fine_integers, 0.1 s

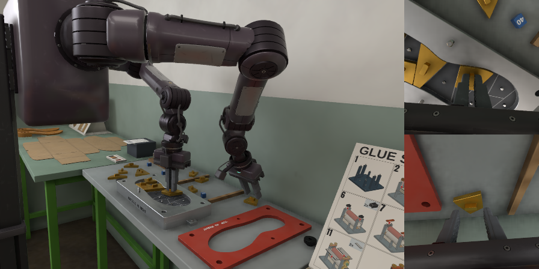R 578 -171 36, 47 1 -88, -2 100 0, 37. L 358 -23 55, 0 0 -100, 42 -91 0, 7. Base. Camera -118 -775 399, 61 77 -19, 79 -61 3
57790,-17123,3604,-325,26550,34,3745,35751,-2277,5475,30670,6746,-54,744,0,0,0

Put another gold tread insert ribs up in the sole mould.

57789,-17189,2722,-386,26541,52,3745,35712,-2292,4926,30662,6862,43,28,-19,13,0
